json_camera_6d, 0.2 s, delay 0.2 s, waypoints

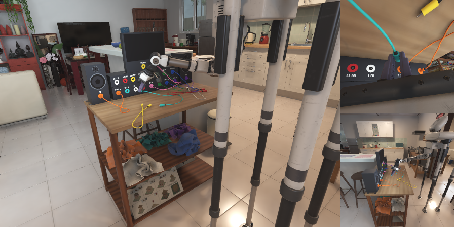R -189 -152 1223, -46 74 50, -32 38 -87, 12. Base. Camera 1209, -5 -92 -39
{"arm": {"position": [-0.189, -0.152, 1.223], "rotation": [0.828, 0.558, -0.060, -0.321, 0.383, -0.866], "gripper": 0.012}, "base": [0.000, 0.000, 0.000]}

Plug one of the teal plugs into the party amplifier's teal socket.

{"arm": {"position": [-0.238, -0.149, 1.246], "rotation": [0.700, 0.662, -0.269, -0.601, 0.342, -0.722], "gripper": 0.000}, "base": [0.000, 0.000, 0.000]}
